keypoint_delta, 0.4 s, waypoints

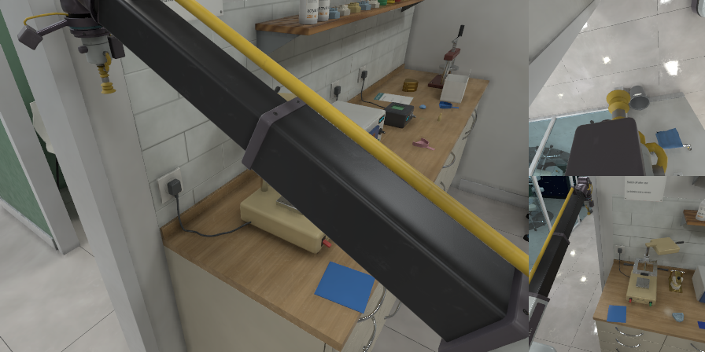R -283 191 605, 1 100 2, 82 1 -57, 40. Camera 712, -1 53 85, 100 1 0

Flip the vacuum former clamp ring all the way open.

R635568486508491543525490581
